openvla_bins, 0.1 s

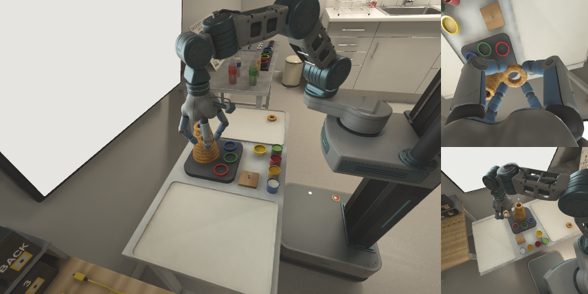R -48 -30 639, 6 74 67, -98 18 -12, 49, tips 0 -34 157, 34 0 157, 0 34 157, -34 0 157. Base. Camera 632, -6 -74 -67

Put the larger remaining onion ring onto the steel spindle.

124 110 128 127 124 124 54 128 128 128 128 128 128 128 128 128 128 128 128 128 128 128
